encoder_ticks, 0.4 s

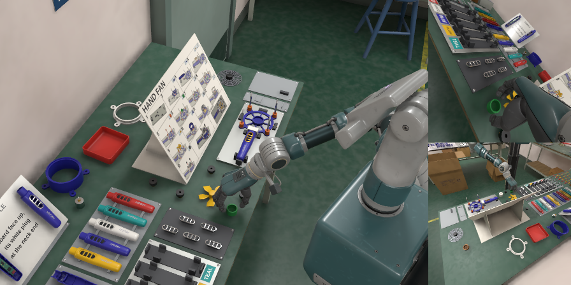R joints 52 61 -87 112 54 -33 10, 442 -131 782, -1 0 -100, 64 76 0, 43, tips 15 18 125, 24 76 125, 6 76 125, -10 40 66, -21 39 60. Torso joints 712. Base. Camera -46 617 1963, 42 -55 -72, -76 -65 5
2635,2741,1063,3317,2667,1674,2158,43,15,18,125,24,76,125,6,76,125,-10,40,66,-21,39,60,712,0,0,2048

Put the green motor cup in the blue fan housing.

2630,2733,1049,3301,2652,1693,2164,42,15,18,124,24,76,125,6,76,125,-10,40,66,-21,39,60,712,0,0,2048
